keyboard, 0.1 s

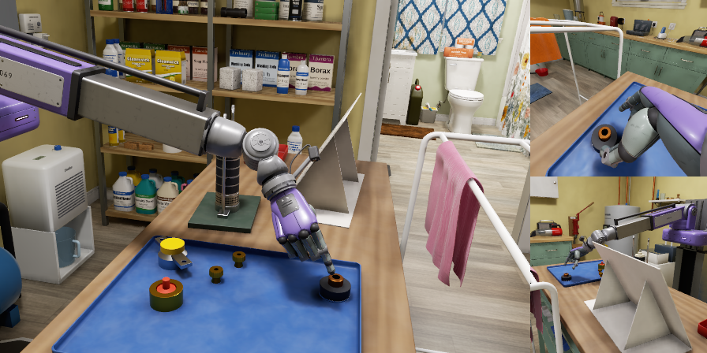R 129 418 745, 53 85 3, 6 0 -100, 44, tips 15 5 122, 15 91 122, 6 36 87, -9 32 78, -18 32 70. Base. Camera 503, 2 34 94, 100 -5 0

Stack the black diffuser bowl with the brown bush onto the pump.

> d5 f12 w1
